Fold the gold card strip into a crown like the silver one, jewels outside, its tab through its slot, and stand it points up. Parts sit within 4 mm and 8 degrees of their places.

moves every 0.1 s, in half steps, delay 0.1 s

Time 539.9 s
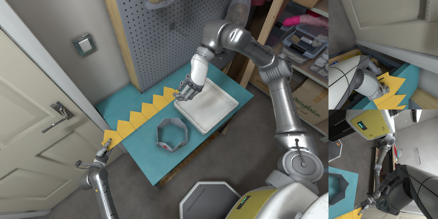C561 R514626336437578498505501400023t515531634i525571636m506570635r489571631e611633368 L415727322543490590540413472000t517457634i523444636m507445634r488448631e458716197

R524414441513474513500e472460492 L505486493529498526500t501480492
R524416441513476513500 L506488492529498526500t501480492
R520430452510482510500 L506480492530498524500t501481492
R515448465508486509500 L508468494530498524500t501481492
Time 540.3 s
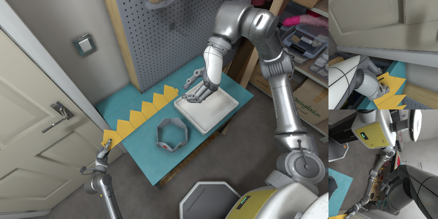C561 R518609324431573494521512403024t515531634i525571636m506571635r489571631e606624366 L416723321545479587556430455000t517457634i523444636m507445634r488448631e463722194

R508472481 L508454494529498523500t500481492
L509440492529500523500t500481492
R502500499500500500500 L509424492530504524500t500481492
L508410491530508524500t500481492
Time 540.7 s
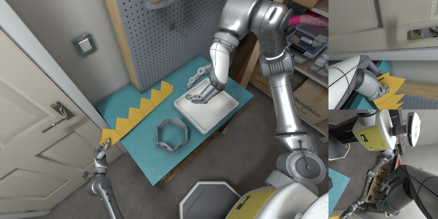C561 R519606322430571493524514404024t515531634i525571636m506571635r489571631e605622366 L418710319550469581567453442000t517457634i523444636m507445634r488448631e466725194

L508402491529512523500t500481492
R503498497 L507402489526514522500t500481492
L507404489526518522500t500481492
L508408491526520522500t499481492
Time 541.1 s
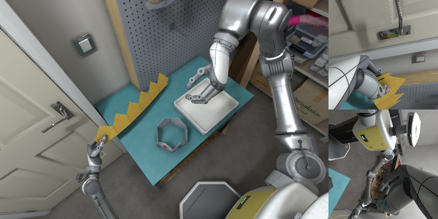C561 R519606322430571493524514404024t515531634i525571636m506571635r489571631e605622366 L420689317564464568566479428000t517457634i523444636m507445633r488448631e463722199

L506408492525520521500t499481492
R502502499 L505408491526520520500t499481492
R495514497 L505410488526520520500t499481492
R487530497 L504410489525522518500t499481492
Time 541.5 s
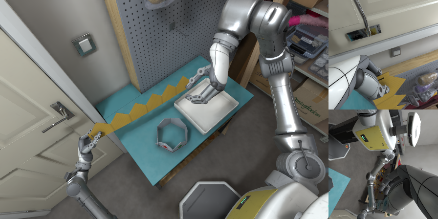C561 R518607322430571493524514404024t515531634i525571636m506571635r489571631e605623366 L421669314578464550555504417000t517457634i523444636m507445633r488448631e458714209

R479548497 L502402490521524513500t499481492
R473562496e494534508 L501396492515524511500t499481492
R472566494e495532507 L499396493508528509500t498481492
R475562495 L501404494502532509500t498481493
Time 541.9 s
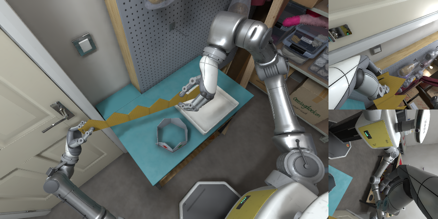C561 R512620321430571493524514404024t515531634i525571636m506571635r489571631e604629368 L422647312589467530537518409000t517457634i523444636m507445633r488448631e450698219

R478552495 L499436496499528508500t498481493
R485538497 L499468496499522506500t498481492
R492520496 L500488497498512501500t498481492i499513494
L503496497t498481492m499502499
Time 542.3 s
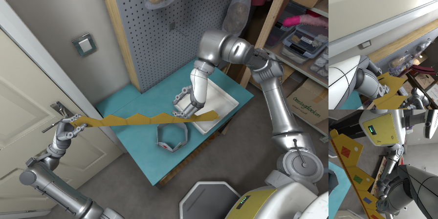C561 R508629321430571493524514404024t515531634i525571636m506571635r489571631e603635368 L421638311594470514521519404000t517457634i524444636m507445633r488448631e446683226

Lt498481492
Lt498481492i497511495
R502498496 Lt497481493
R495494481499508496500 Lt497481493
